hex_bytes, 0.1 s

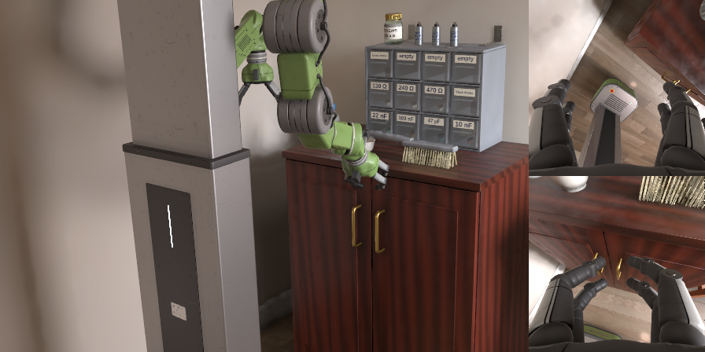R 259 560 1786, 33 64 69, 90 0 -43, 29, tips 18 -23 146, 18 22 146, -18 22 146, -18 -23 146. L -35 401 2006, 0 100 0, 99 0 -10, 126, tips 18 74 147, 18 -74 147, -18 -74 147, -18 74 147. Camera 1349, -2 29 96, 100 5 0

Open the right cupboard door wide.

7B37FE842800800800C41800800800800800800800800800800800800808806867800800800000800800800800800800800800800800800800
